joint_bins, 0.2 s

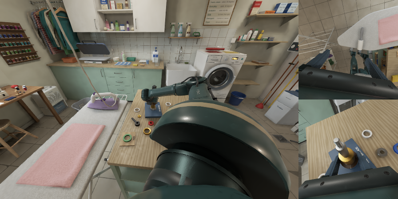R joints 61 82 -85 87 -141 69 102, 409 -675 97, 14 -69 -71, -98 -20 1, 50. L joints -24 137 37 88 132 -94 25, 436 321 427, 0 0 -100, 0 -100 0, 110. Torso joints 477. Base. Head -58 33. Camera 76 -76 565, 44 -71 -55, -85 -53 0

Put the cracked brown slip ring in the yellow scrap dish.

139 137 140 139 135 144 111 99 128 128 128 128 128 128 128 255 128 128 128 128 128 128
